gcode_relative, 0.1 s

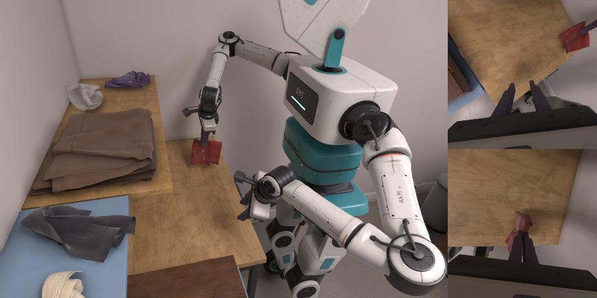R 407 -280 916, 5 -30 -95, 5 -95 30, 4. L 339 131 912, 16 -50 -85, -34 -84 43, 40. Base. Camera 546 756 1575, -18 -81 -55, -98 20 3

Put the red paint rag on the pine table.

T1 G91 G1 X-1.1 Y-10.6 Z-0.6 A-1.7 B-0.4 C-0.1 S6.5
